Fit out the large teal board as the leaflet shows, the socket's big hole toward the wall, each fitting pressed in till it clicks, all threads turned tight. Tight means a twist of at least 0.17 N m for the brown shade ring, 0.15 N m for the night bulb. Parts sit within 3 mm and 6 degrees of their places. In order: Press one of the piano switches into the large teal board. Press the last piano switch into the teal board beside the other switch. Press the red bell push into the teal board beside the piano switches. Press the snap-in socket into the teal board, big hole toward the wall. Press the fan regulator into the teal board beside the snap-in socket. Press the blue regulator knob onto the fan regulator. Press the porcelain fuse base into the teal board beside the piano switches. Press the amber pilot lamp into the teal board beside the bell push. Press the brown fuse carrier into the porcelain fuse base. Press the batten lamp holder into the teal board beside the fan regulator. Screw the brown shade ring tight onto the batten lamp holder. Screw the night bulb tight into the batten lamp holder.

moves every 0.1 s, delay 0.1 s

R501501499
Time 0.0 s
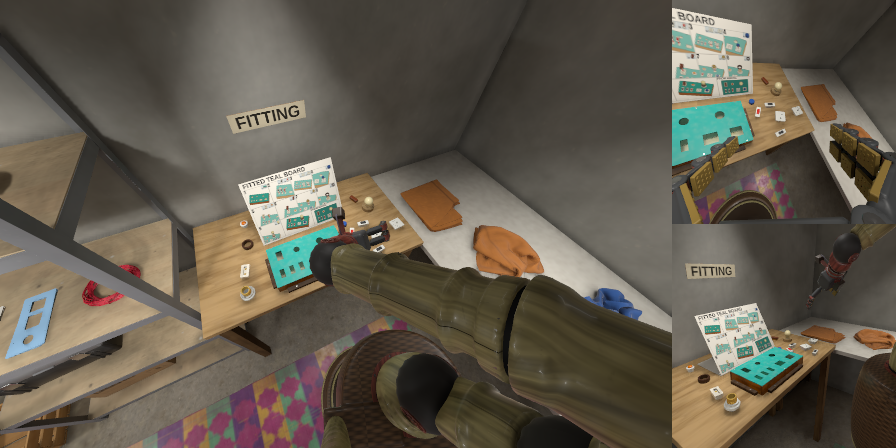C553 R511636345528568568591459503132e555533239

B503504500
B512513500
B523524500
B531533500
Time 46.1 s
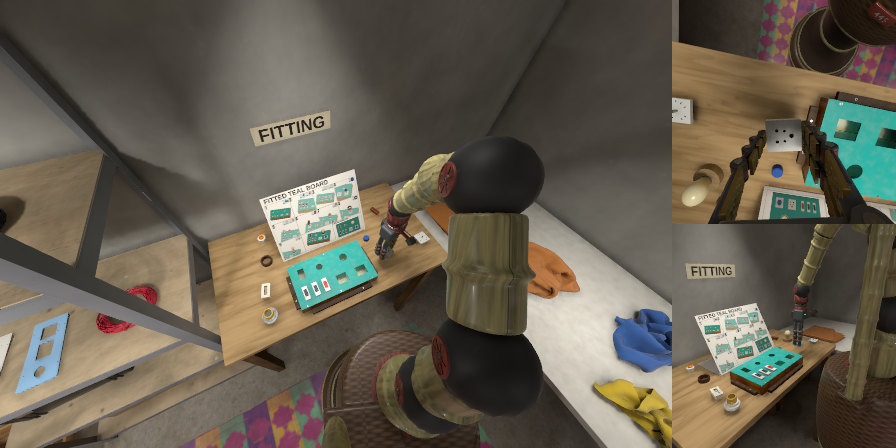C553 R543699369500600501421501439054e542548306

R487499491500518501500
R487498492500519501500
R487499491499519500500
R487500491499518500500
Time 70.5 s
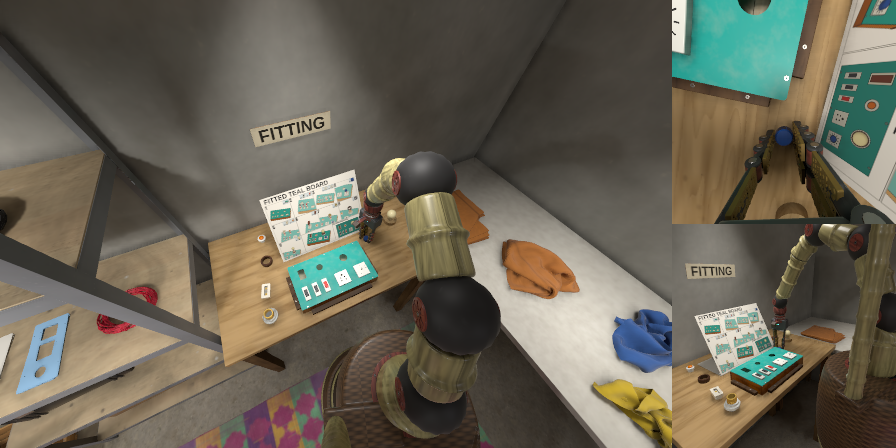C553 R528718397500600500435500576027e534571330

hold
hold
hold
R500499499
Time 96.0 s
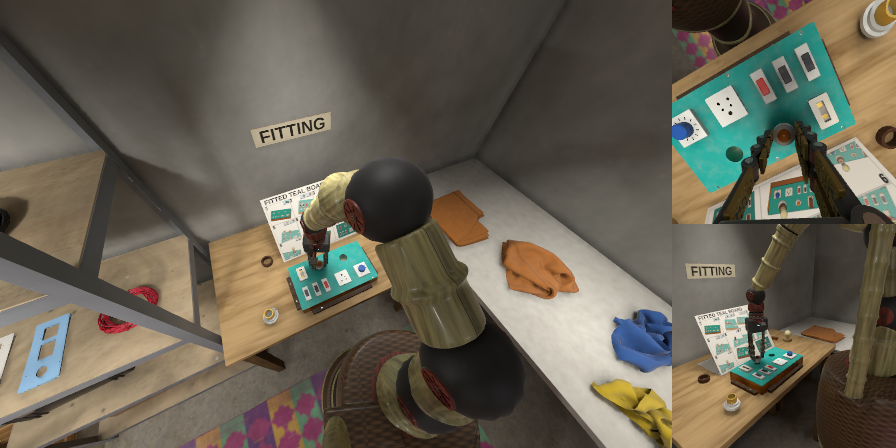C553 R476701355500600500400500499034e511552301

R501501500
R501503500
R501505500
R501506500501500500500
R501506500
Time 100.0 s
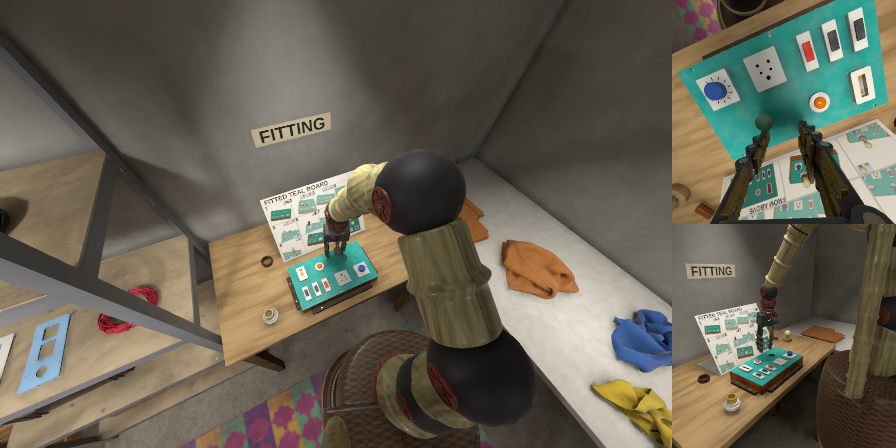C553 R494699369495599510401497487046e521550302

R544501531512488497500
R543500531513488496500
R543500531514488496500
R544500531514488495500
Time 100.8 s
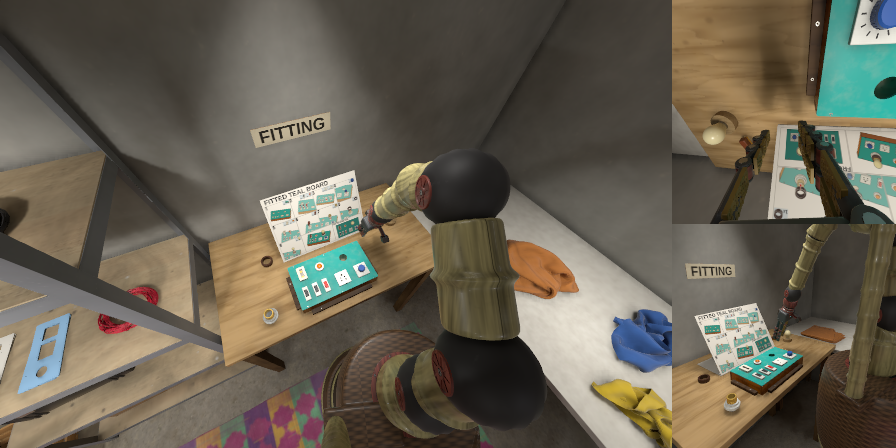C553 R529699397497591542412517456046e537553307

R536500540511490491500e514511519
R527500544510491492500e511516520
R511502545509493493500e504519521
R497503543508494495500
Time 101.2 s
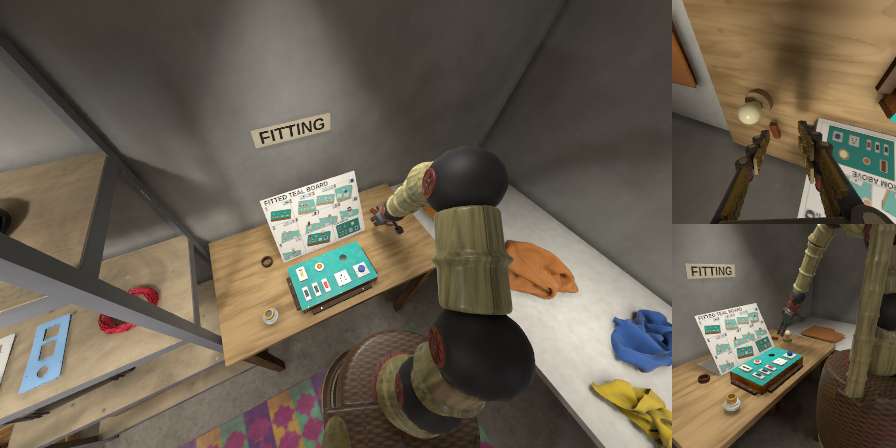C553 R543699414500583555422534448046e542558316

R492507534507495497500
R493510524505496498500
R496507512
hold
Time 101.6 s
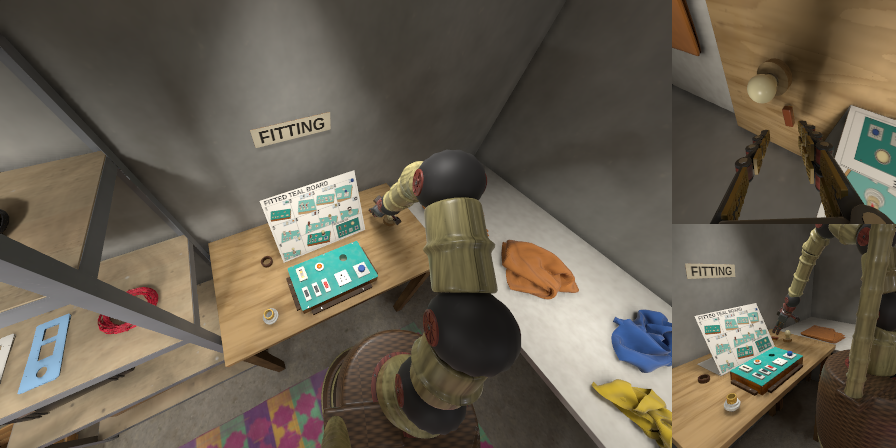C553 R541702429500578563428543446046e541566323

hold
hold
hold
hold
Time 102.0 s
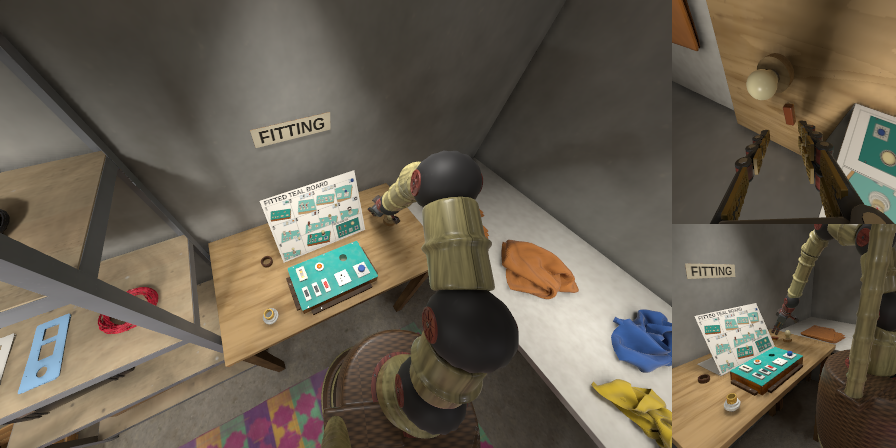C553 R541702430500578563428544446046e541566324

R499501500
R499501500
R499501499
R500501499
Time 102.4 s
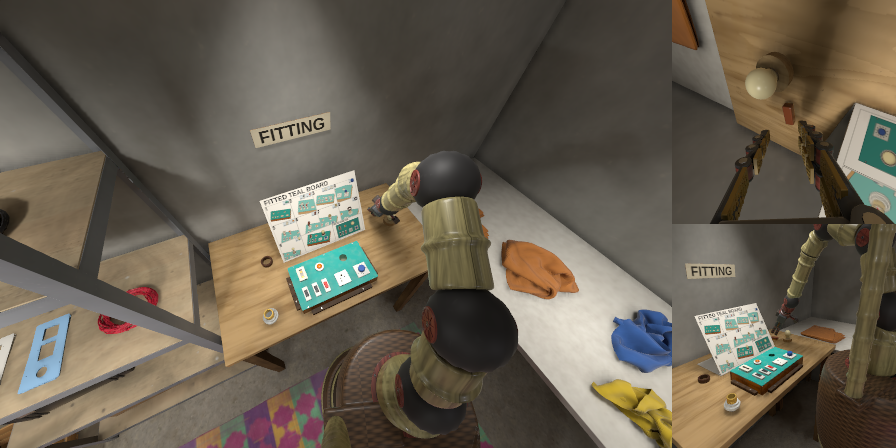C553 R540702431500578563428544446046e541567324

hold
R501500499500500500493
R501502503496500500500
R503506508489500500500
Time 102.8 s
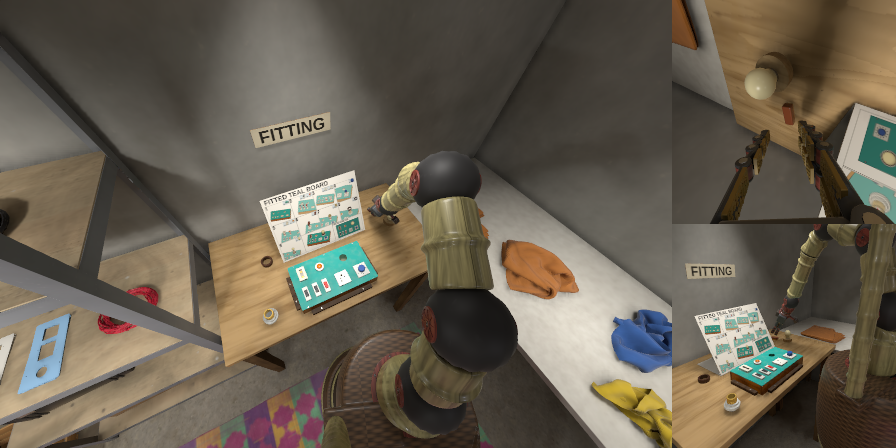C553 R540702431500578563428544446046e541567324

R502509511484500501500
R501508510482500501500
R501507508482500501500
R502507507482500500500
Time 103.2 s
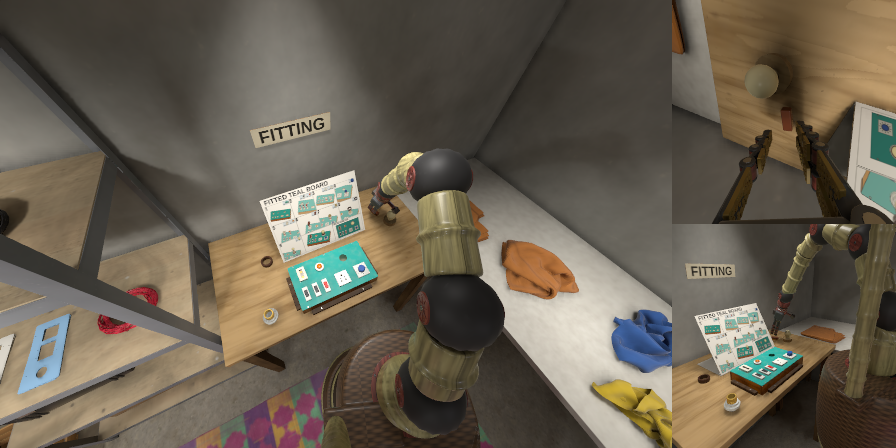C553 R541706435500591542428529437039e541570331

R502509506482500500500
R502510505482500500500
R501513503482500500500
R501515502483500500500
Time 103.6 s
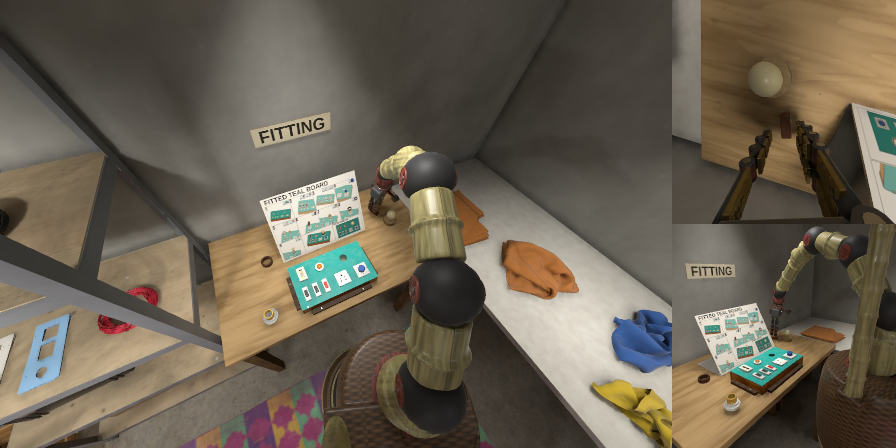C553 R542710438500599516428511432039e542579341

R500517500487500500500
R500518499494500500500
R500514498
hold
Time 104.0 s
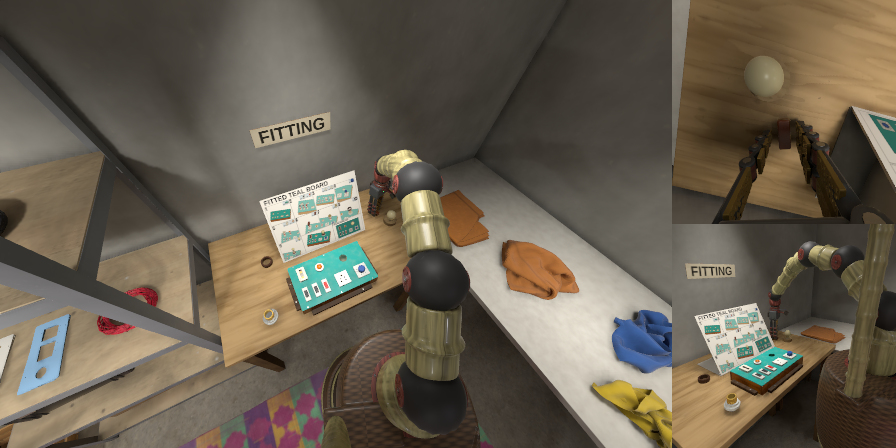C553 R542717438501600500428500431039e541592349

hold
R500500499500500500500
hold
R500501500500500500470
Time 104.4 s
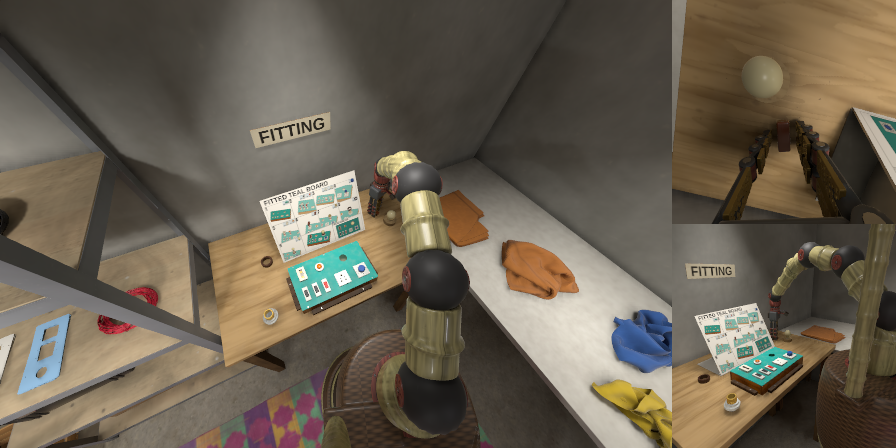C553 R542717438501600500428501431039e541593350

hold
hold
hold
hold
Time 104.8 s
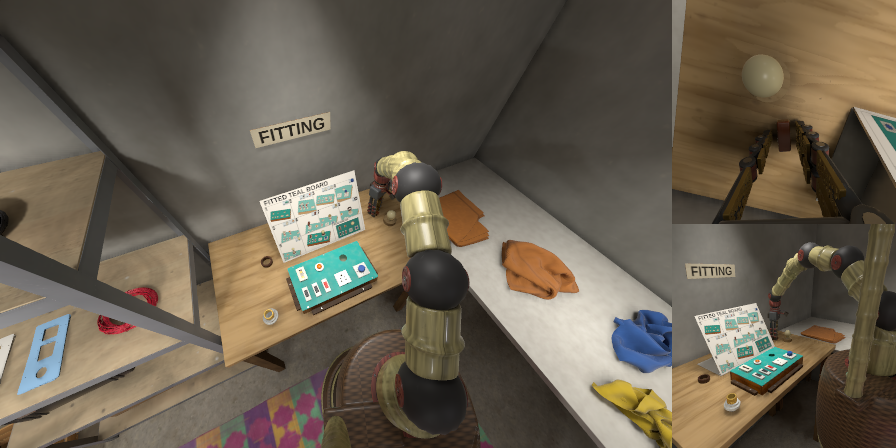C553 R542718439501600500428501431036e541593350

hold
hold
hold
hold
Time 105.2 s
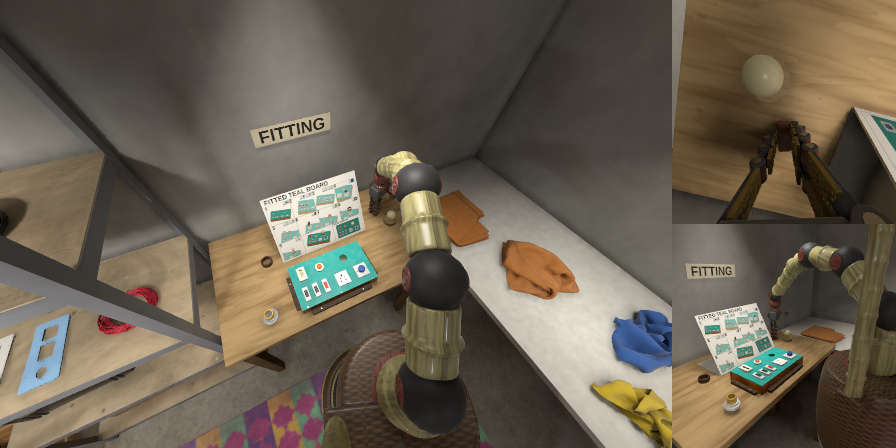C553 R542718439501600500428501431019e541593350

hold
hold
R500494498
R500483497
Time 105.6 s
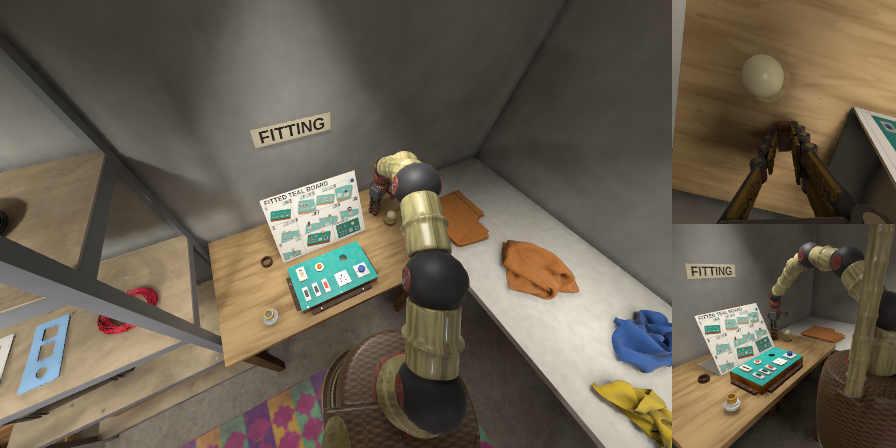C553 R542717438501600500428501431019e541593350

R499471492500501500500
R498464484500502500500
R496464474500503501500
R494470463499503501500
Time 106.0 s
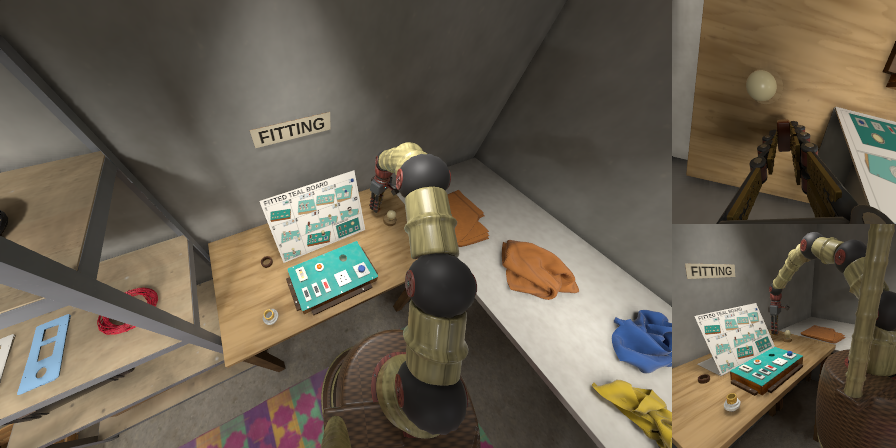C553 R541704434501600502427501432019e541584345

R490482456499503500500
R484492453499503500500
R477499453499503500500
R470501457499504500500
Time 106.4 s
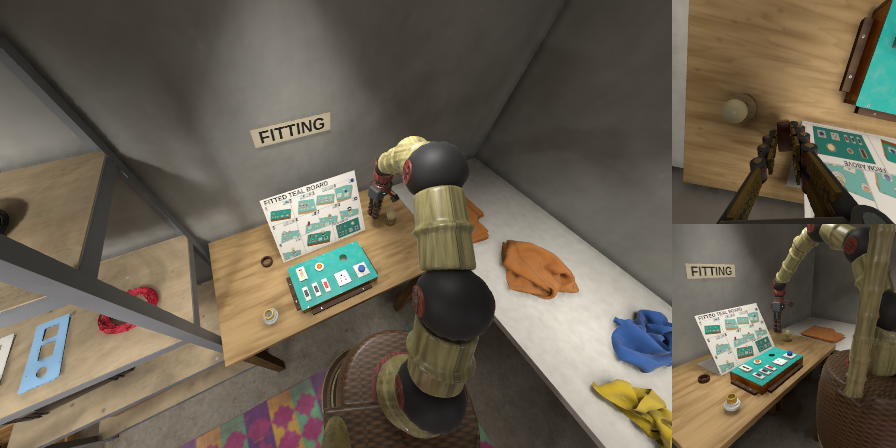C553 R536698416500600502423501436019e539568333

R465501461499504500500
R462501464499504500500
R460500465499504501500
R459500466499504501500
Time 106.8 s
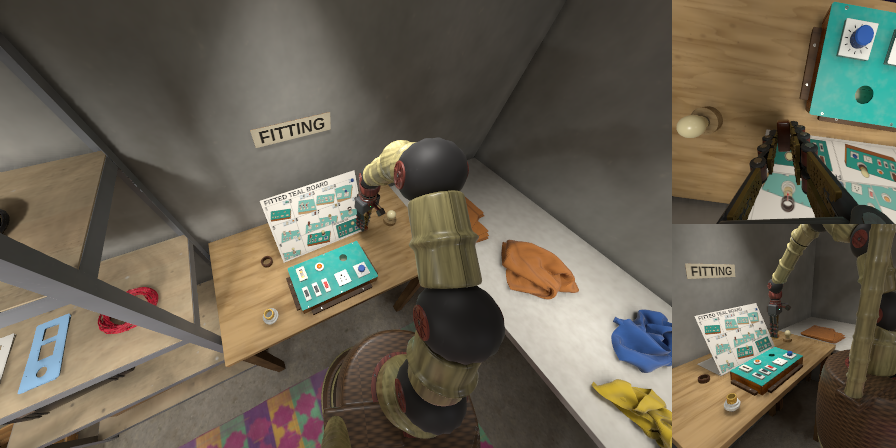C553 R521698399501600501420501440019e532560323

R460500466499504501500
R460500466499504500500
R460501466499505501500
R460501467500505501500
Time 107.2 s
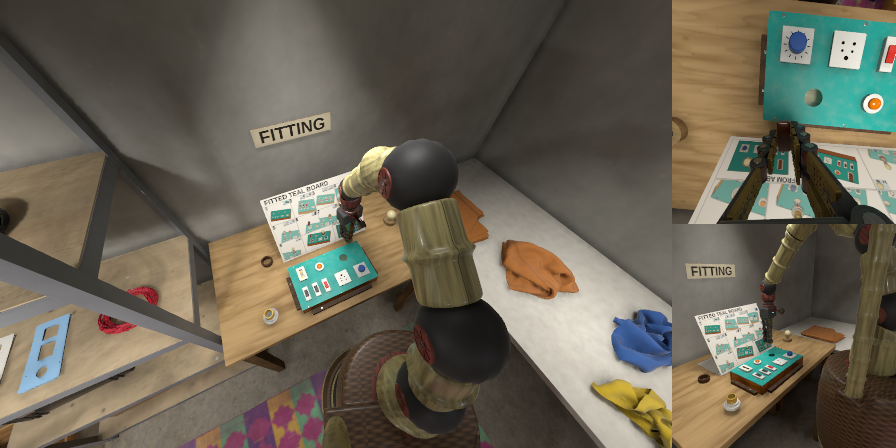C553 R503698384501600501416501446019e524555315

R460500467500504501500
R460500466499503501500
R460501466499503501500
R460501466499504501500
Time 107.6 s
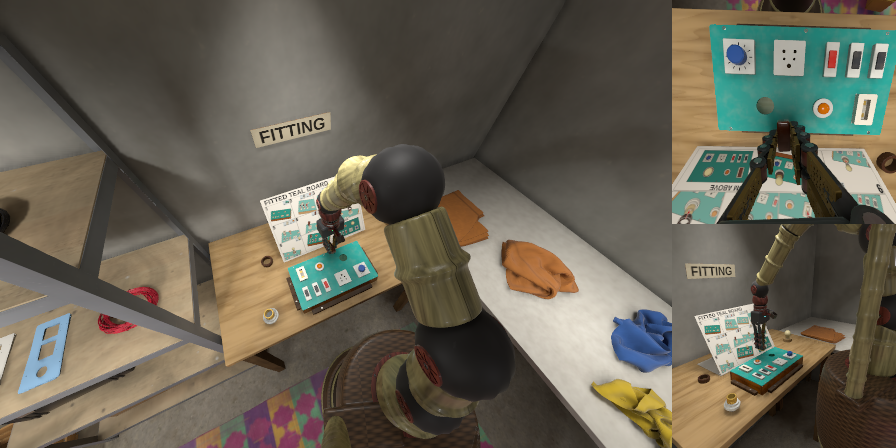C553 R486698370500600501413501451019e516552308

R460500466500504501500
R460500467500503501500
R463502469499502501500
R467502472499502501500
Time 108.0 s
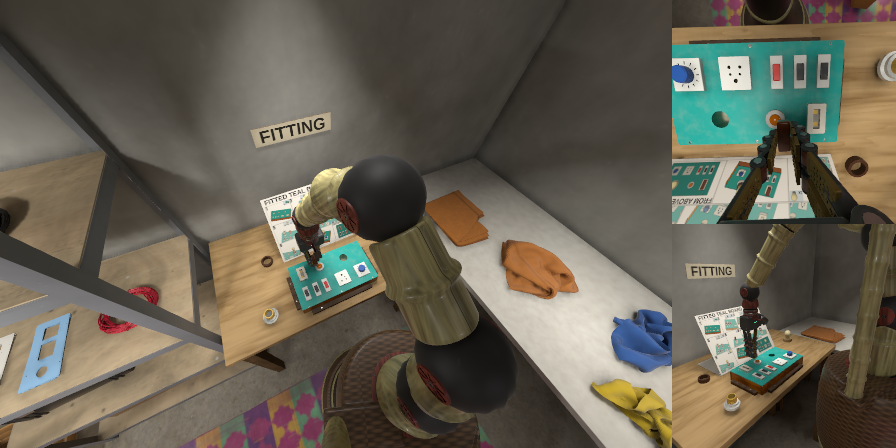C553 R468698356500600501411501455019e508551301

R475505478
R483508486500501501500
R492508493
R498504497
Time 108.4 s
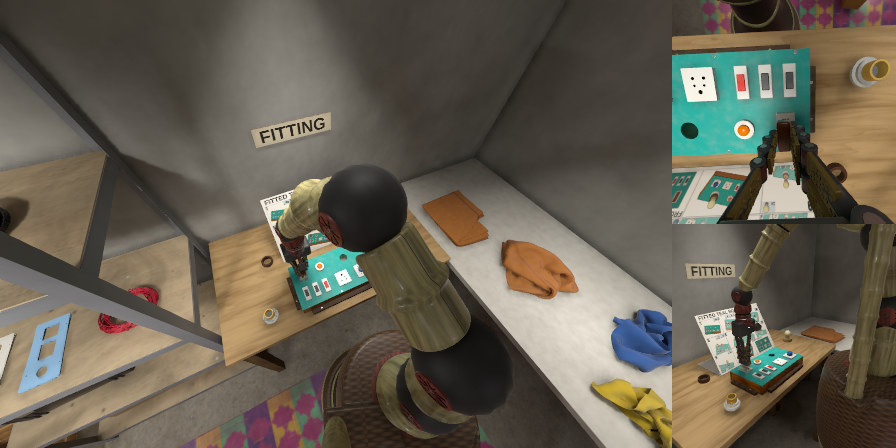C553 R459700348500600501410501457019e502552297

hold
hold
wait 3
R502500499
hold
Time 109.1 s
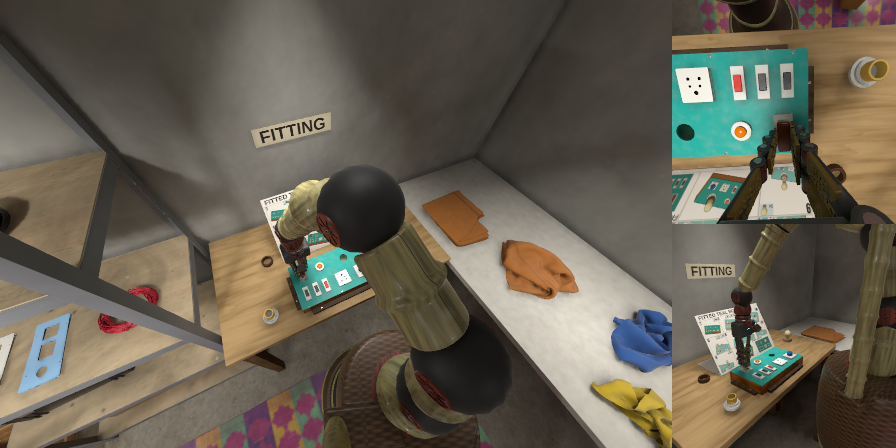C553 R458701347500600501410500457019e502552297

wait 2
R501501499
R500503499
R500504500
R501505500
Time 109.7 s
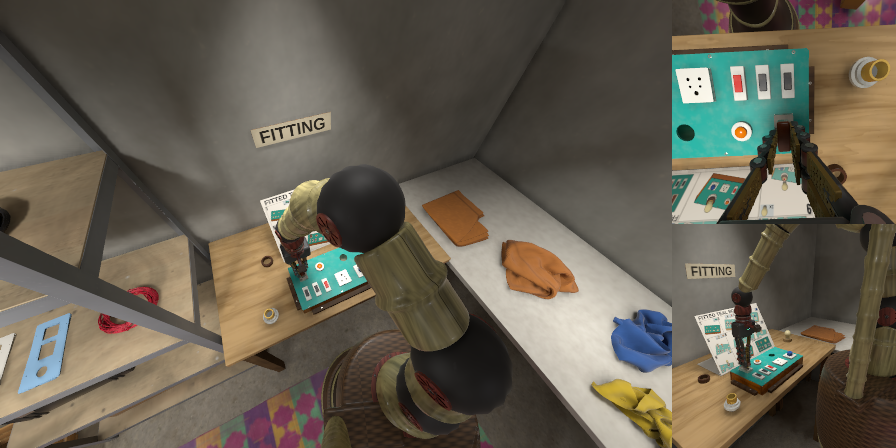C553 R458701347500600501410500457019e502553298

R502505499500500500500
R501505499
R501505499
R501506499
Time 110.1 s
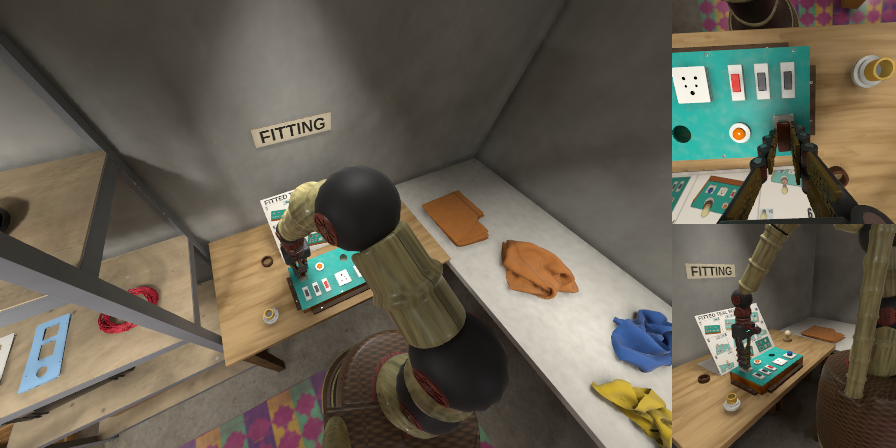C553 R458703347500600501410500457019e501554299

R501505499
R501505499
R501507499
R501510499
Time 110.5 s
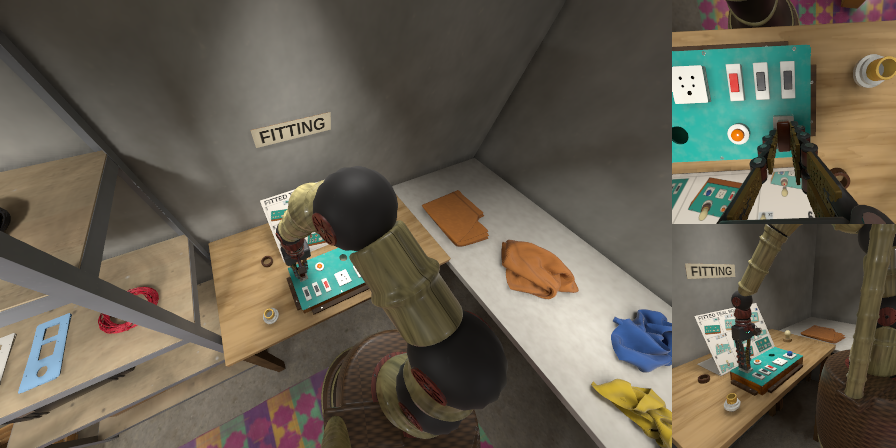C553 R458705348500600501410500457019e500554299

R501512499
R501514499
R500501500
R501501499
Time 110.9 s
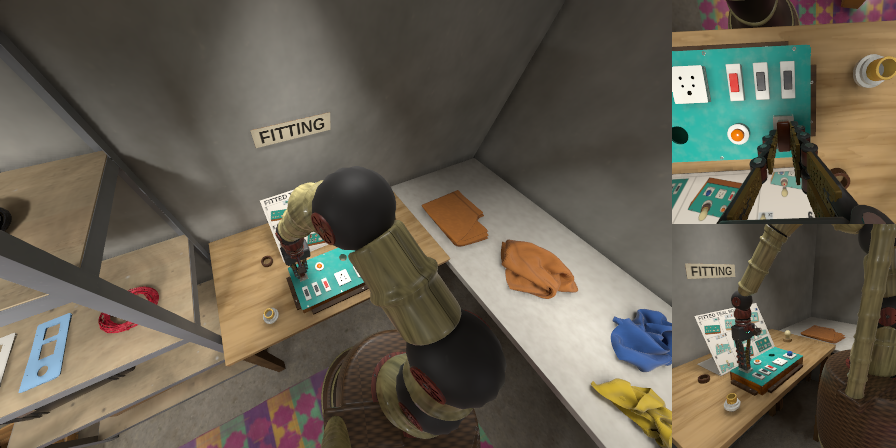C553 R458705348500600500410500457019e499555300

R501501499
hold
hold
hold
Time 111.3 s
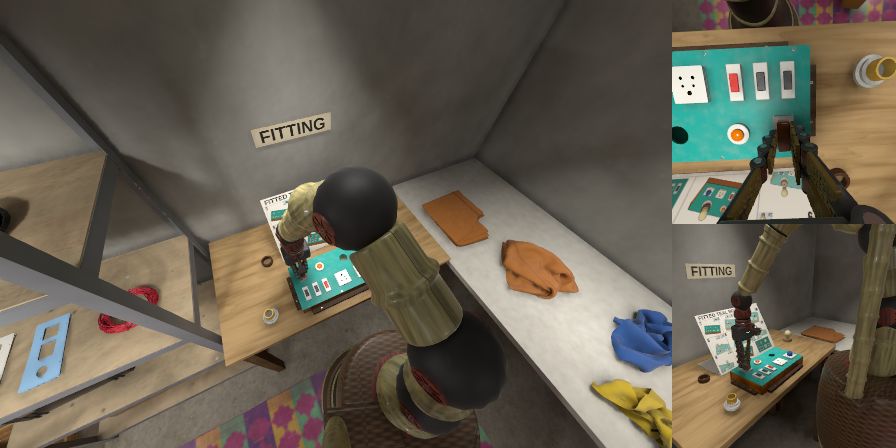C553 R458705347500600500410500457019e500554299

hold
R501502499
R501504499
R501506499
R501508499
R501510499
R501512499
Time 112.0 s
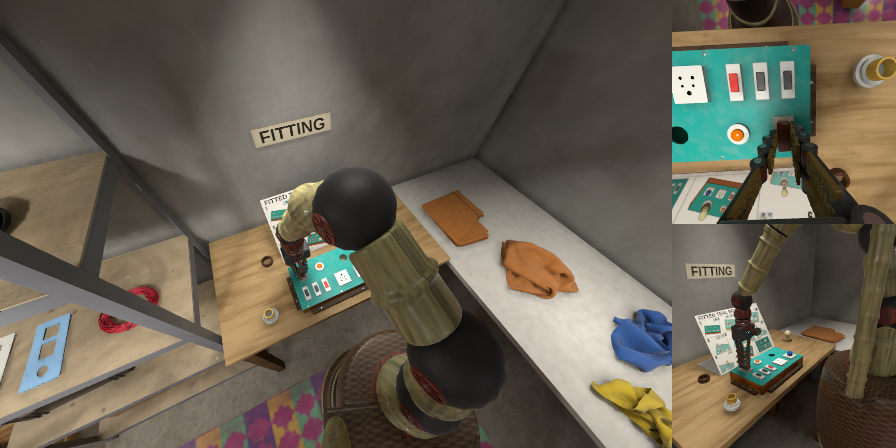C553 R458705348500600500410500457019e500555300

R502514499
R502516499
R502518499
R502520499
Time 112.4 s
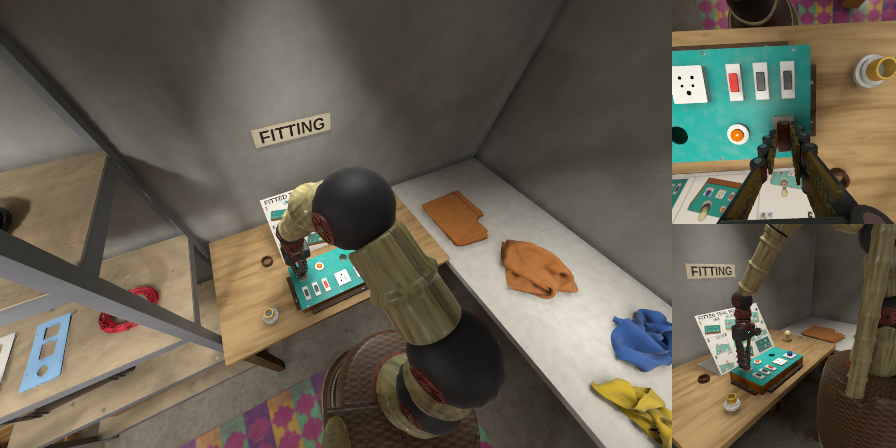C553 R458705348500600500410500457019e499555300

R501522499
R501501500
hold
hold
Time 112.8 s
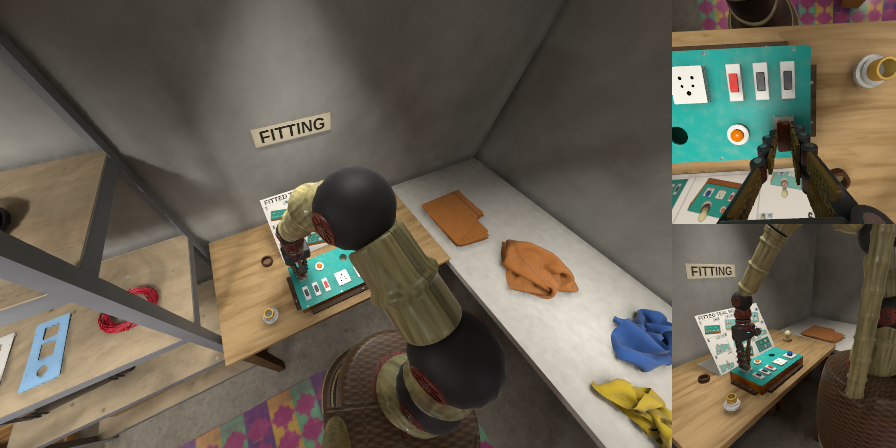C553 R458705347500600500410500457019e500555299

hold
hold
hold
R501500499
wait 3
R501500499500500500515
hold
hold
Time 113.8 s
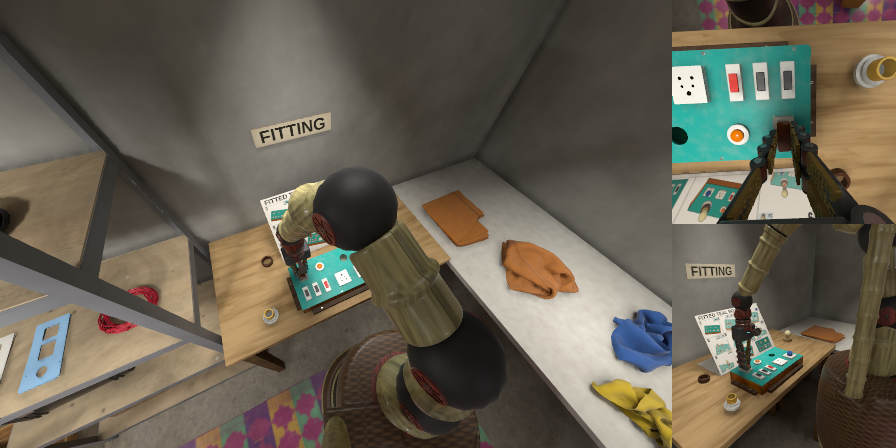C553 R458705347500600500410500457019e500554299

hold
hold
hold
R501498499
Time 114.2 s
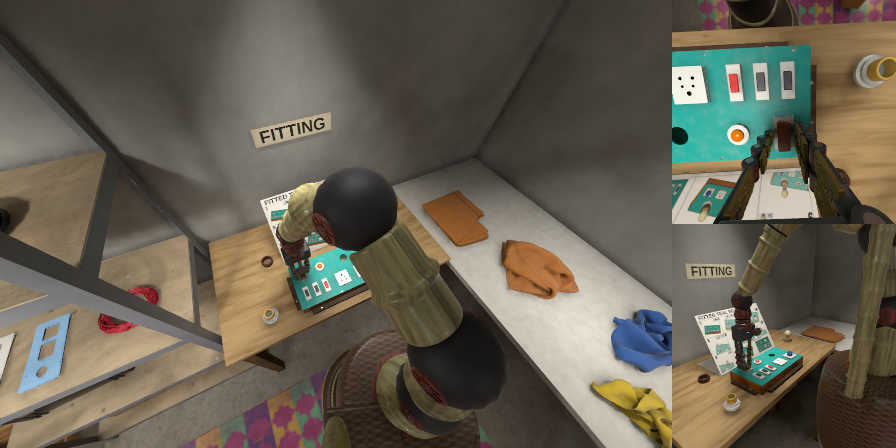C553 R458705347500600500410500457034e500554299

R501491499
R500483497
R497480491501500501500
R492483483503500503500
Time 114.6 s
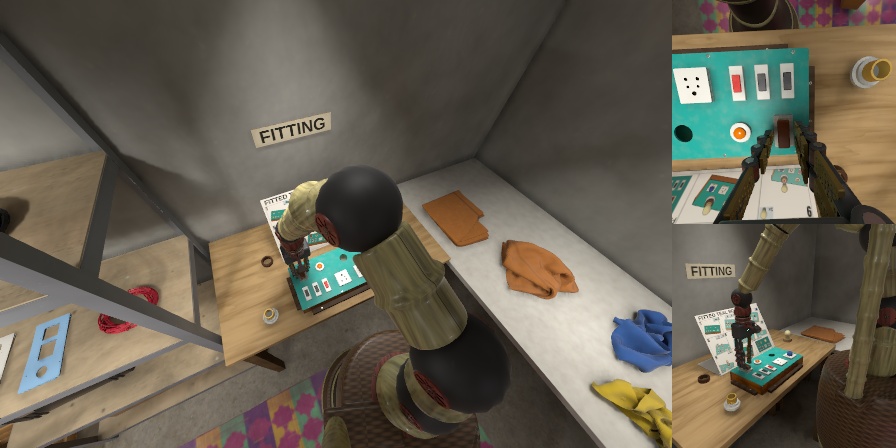C553 R458701347500600501410500457034e502552297

R485490471506500507500
R481495463509500511500
R481498461511500513500
R481499463511500515500
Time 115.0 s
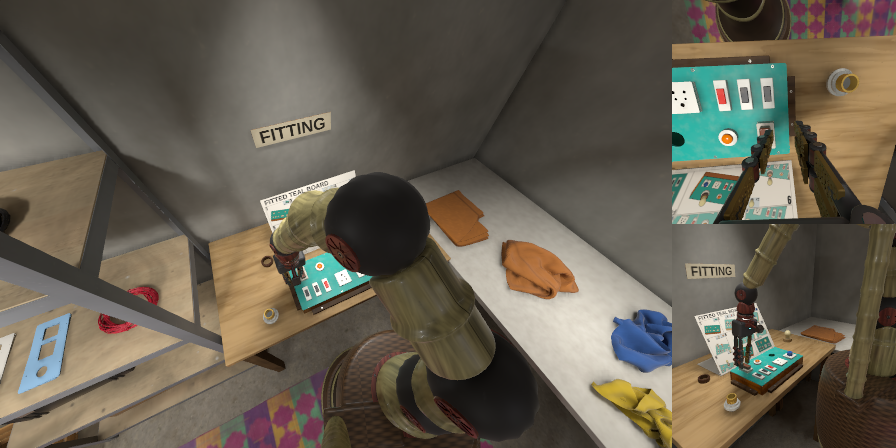C553 R452696336490599509410495457034e506546286

R481501464509499516500
R482501466508499516500
R483500466507499516500e507500481
R483500466505499515500
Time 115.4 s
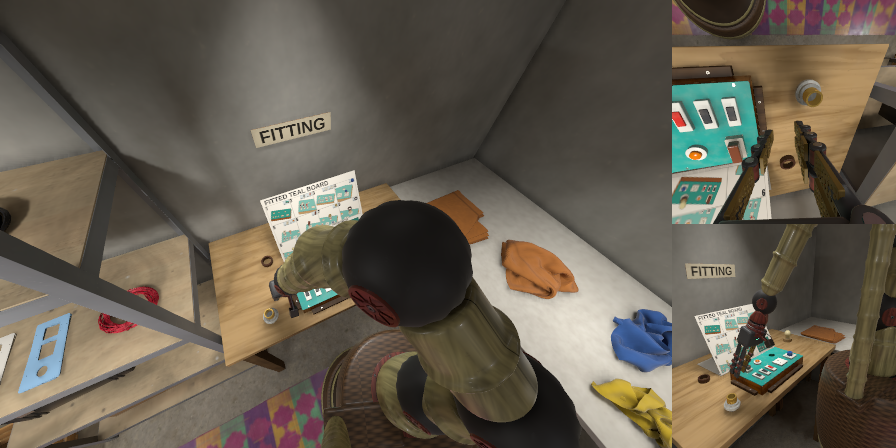C553 R444695321468592523413481454034e510544275

R482499466502499513500
R485500470501499511500
R491501481500499507500
R497501492
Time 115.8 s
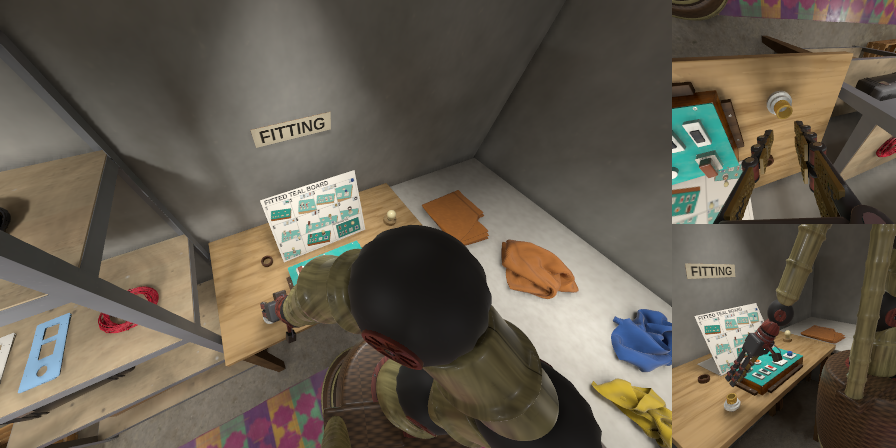C553 R437695308451583527418467453034e511545268

hold
hold
R497505501497500494519
R493508502493500488500
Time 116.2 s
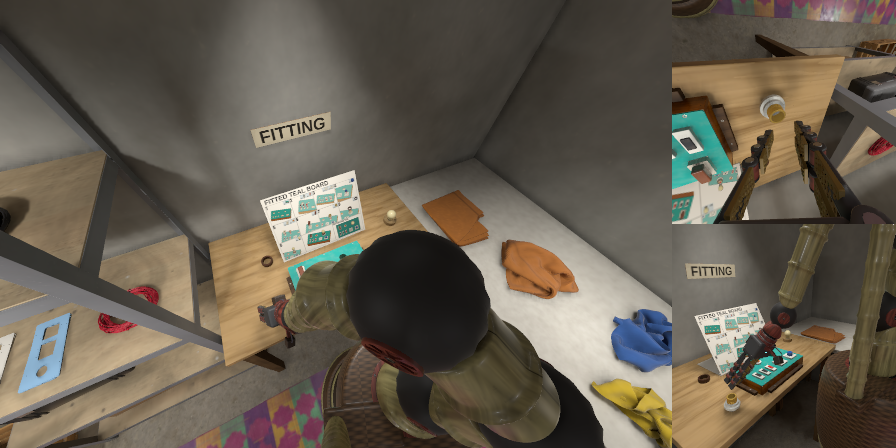C553 R436695306449582526419465452034e510545268

R491509503492500486500
R494509503492500485500
R496509501492500485500
R497509500492500485500
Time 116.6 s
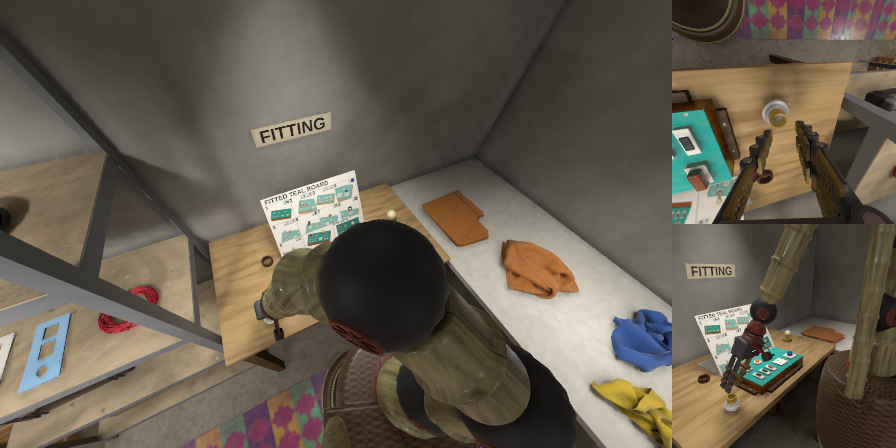C553 R433699308467593517413477455041e503546272

R499510500492500485500
R499511500492500486500
R500515499493500487500
R501518499494500489500
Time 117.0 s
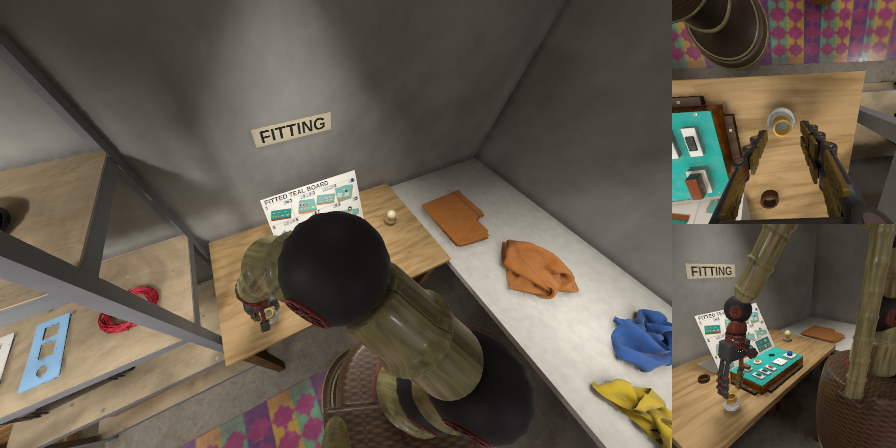C553 R432703308489599506410493457053e493550277

R501519499497500494500
R501517499499500498500
R501510499
R501504499
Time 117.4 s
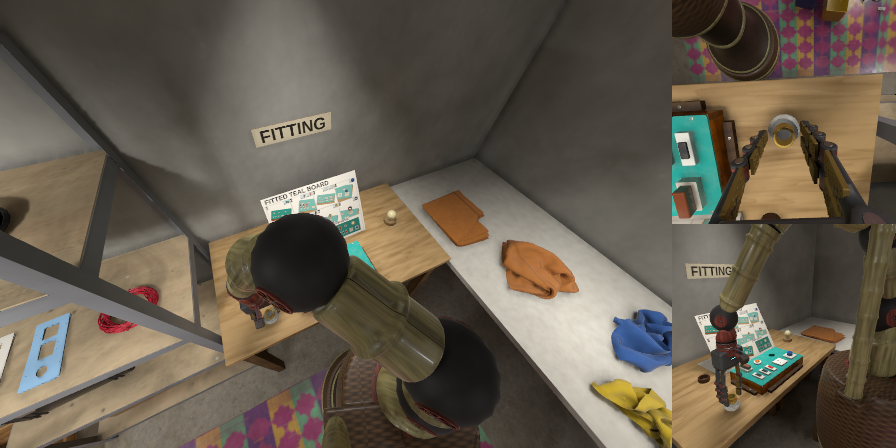C553 R432710308500600500410500457053e484556281

hold
hold
R501500500500500501469
hold
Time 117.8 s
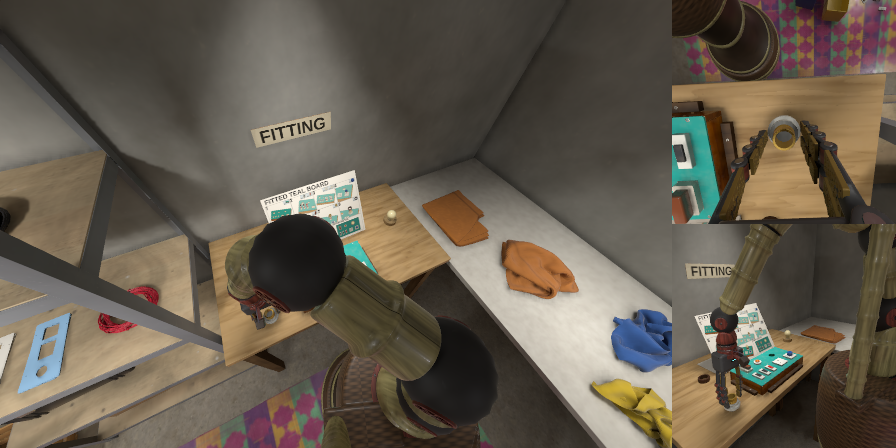C553 R432711308500600500410500457053e484557282

R501500499
hold
hold
hold
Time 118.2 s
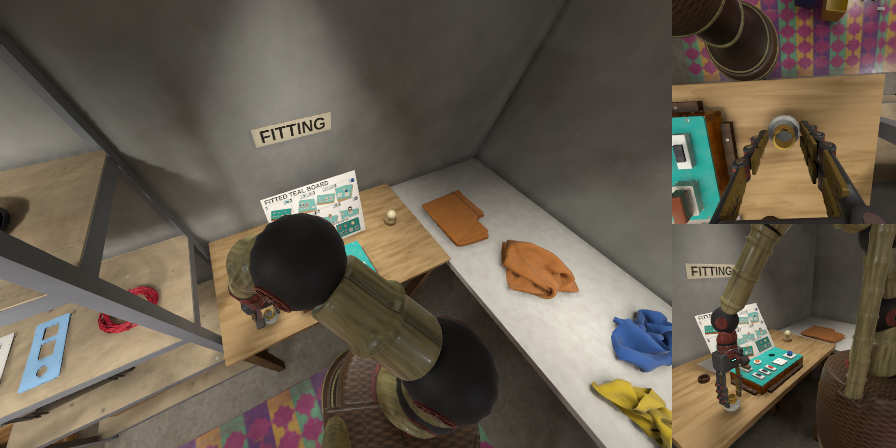C553 R432711308499600500410500457048e484557282

hold
hold
hold
hold
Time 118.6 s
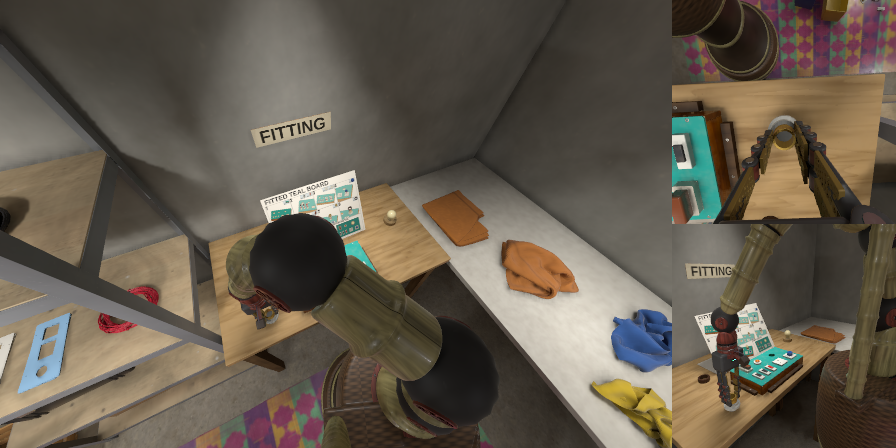C553 R432711308499600500410500457033e484557282

hold
hold
R501499500
R503491501
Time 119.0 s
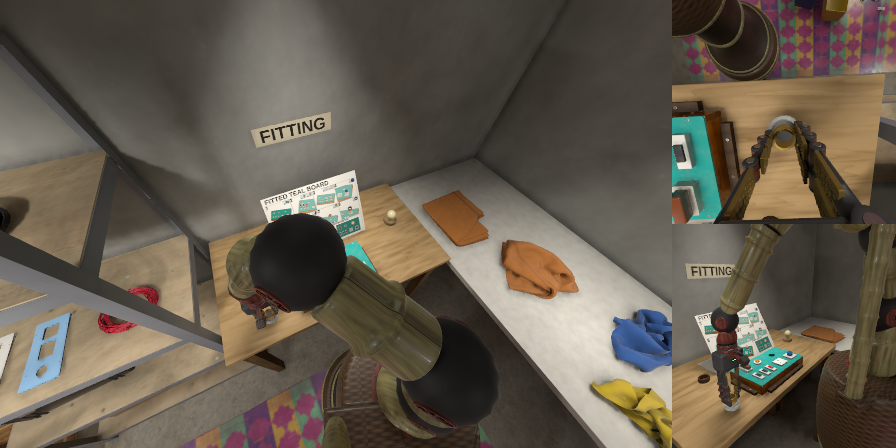C553 R432711308499600500410500457033e484557282

R506481504
R514474510
R522472517
R528472522
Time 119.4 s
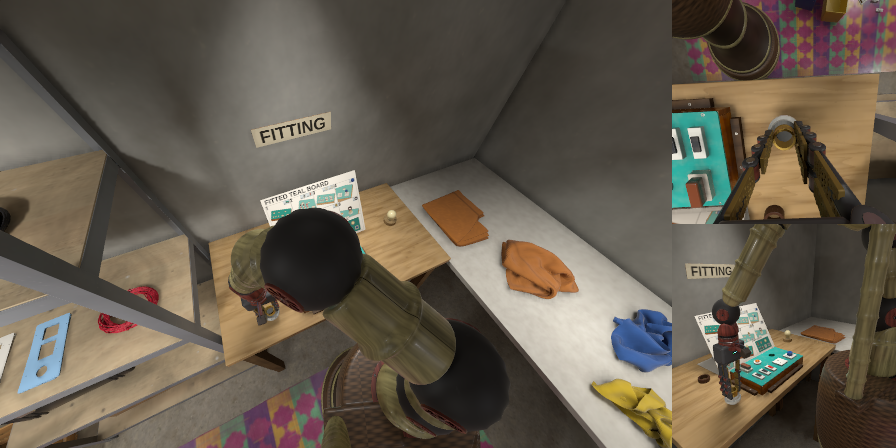C553 R435704311499600500410499457033e490552281

R532472525
R535475528
R536479530
R537485530
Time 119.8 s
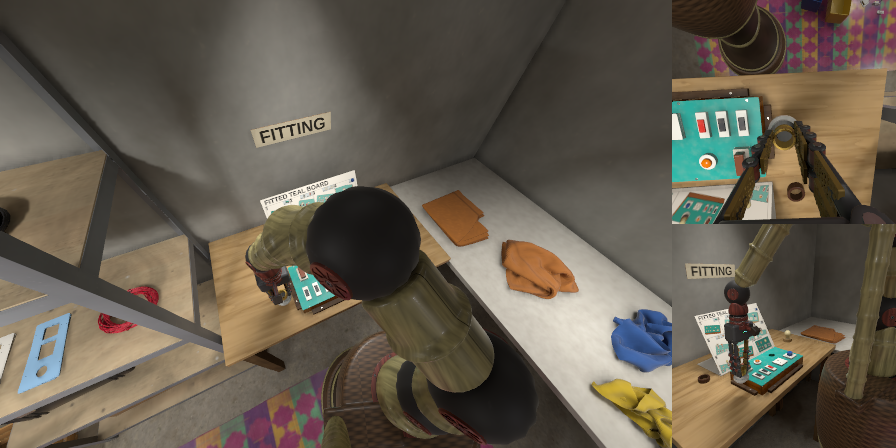C553 R447692322499600500410499457033e502545281

R538489531
R540494532
R541497532
R540500532
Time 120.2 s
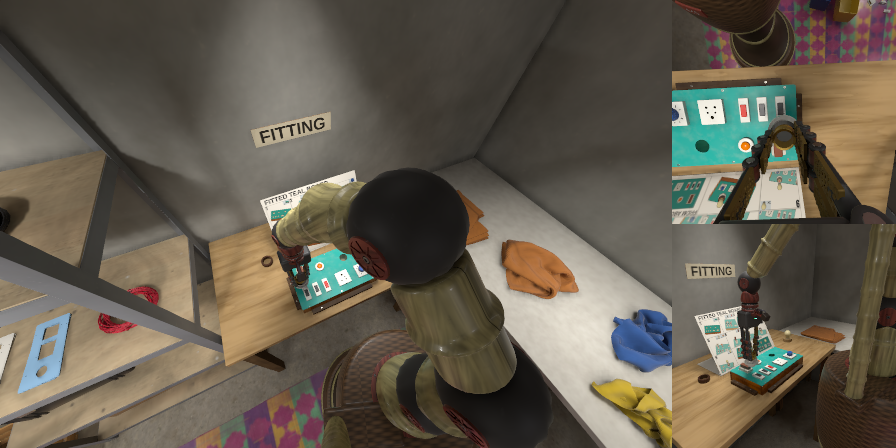C553 R463687335499600500410499457033e512542284

R540502532
R540504532
R540506532
R540508532
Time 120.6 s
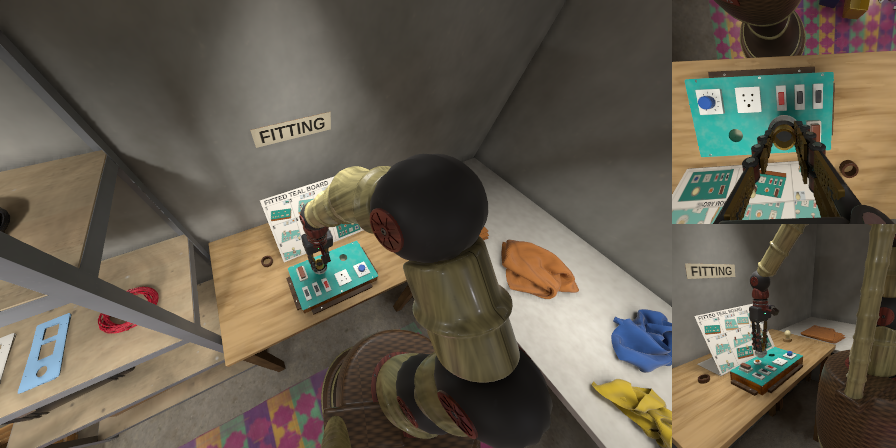C553 R480687349499600499410499457033e518543290

R539511531
R535514527
R529516522
R519516514
